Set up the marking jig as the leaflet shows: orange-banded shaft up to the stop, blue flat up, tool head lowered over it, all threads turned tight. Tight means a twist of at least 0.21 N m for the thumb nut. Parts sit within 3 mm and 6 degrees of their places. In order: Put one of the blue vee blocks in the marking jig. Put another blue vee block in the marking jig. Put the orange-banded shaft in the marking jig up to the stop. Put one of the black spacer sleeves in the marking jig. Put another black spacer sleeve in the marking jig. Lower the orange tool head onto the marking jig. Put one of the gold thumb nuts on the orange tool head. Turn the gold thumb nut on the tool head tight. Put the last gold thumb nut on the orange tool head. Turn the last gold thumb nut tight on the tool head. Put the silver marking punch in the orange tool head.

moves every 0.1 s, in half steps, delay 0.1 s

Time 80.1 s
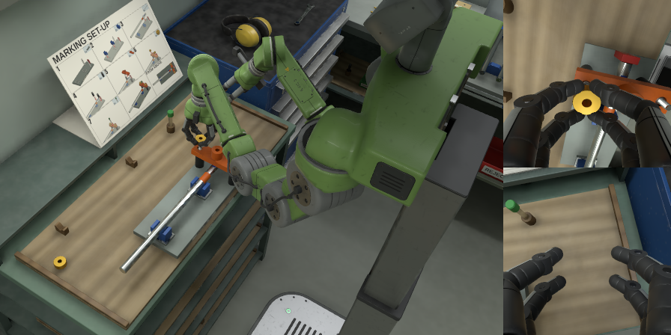C548 R512779583463587532565500576052t519466646i518535647m482534646r482466646e588758518 L489786535500600500595500468004t519509646i518489646m482490646r482508646e525746471

L501508502502500499500i501516493m501513494r501487494
L500508500i501516493m501513494r501487494
L501506497i501516493m501513494r501487494
L500508496i501516493m501512495r501486494
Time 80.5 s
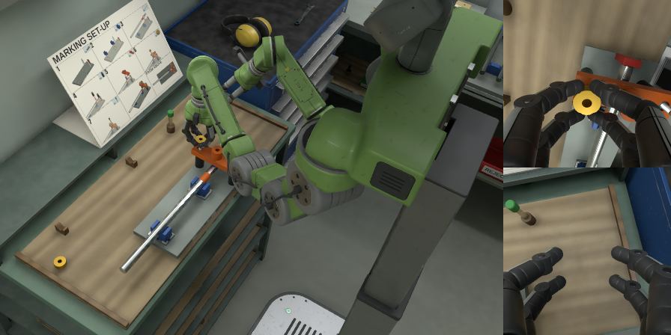C548 R512779583463587532565500576052t519466646i518535647m482534646r482466646e588758518 L489788536501600500595500468004t519509646i518489646m482491646r482508646e524746471

L501512497i501516493m501512495r501486494
L502508499i501515493m501512494r501486493
L501506497i502515493m502513494r502486493
Li502516493m502513494r502486493
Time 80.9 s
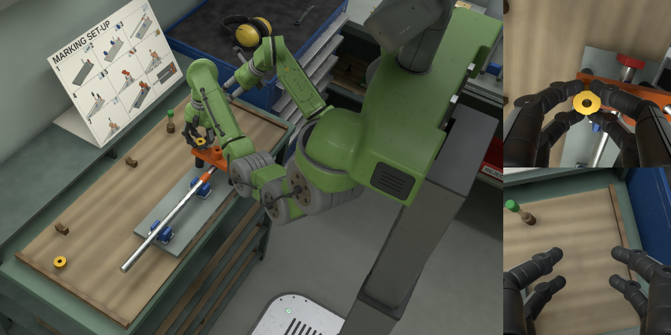C548 R512779583463587532565500576052t519466646i518535647m482534646r482466646e588758518 L489791536501600500595500468004t519509646i518489646m482490646r482508646e525747470

Li502515493m502512494r502487494
Li502515493m502512494r502487494
Lt498491496i502515493m502512494r502487494
L502500499501508502500t498490495i502517492m502514494r502485493
L502500499501546502500t498489495i502518491m502515493r502484492
